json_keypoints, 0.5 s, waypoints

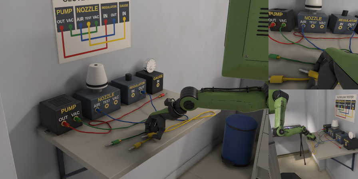R 366 -223 -1, 26 38 -89, 72 -69 -9, 15, tips 17 26 107, 17 68 107, 6 44 74, -10 40 66. Base. Camera 117 678 570, 31 -88 -37, -94 -33 -1
{"arm": {"points": [335.4, -269.0, 105.1, 353.9, -210.9, 0.3, 379.1, -235.0, -2.7], "thumb": [17.1, 25.7, 106.8], "index": [17.4, 67.6, 107.4], "middle": [5.8, 43.8, 73.7], "ring": [-10.0, 40.4, 66.3]}, "base": [0.0, 0.0, 0.000]}

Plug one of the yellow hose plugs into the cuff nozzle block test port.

{"arm": {"points": [334.5, -267.9, 104.3, 355.1, -212.4, -1.0, 375.8, -232.2, -3.5], "thumb": [17.1, 30.7, 106.8], "index": [17.4, 63.4, 108.3], "middle": [5.8, 43.8, 73.9], "ring": [-10.0, 40.4, 66.2]}, "base": [0.0, 0.0, -0.001]}
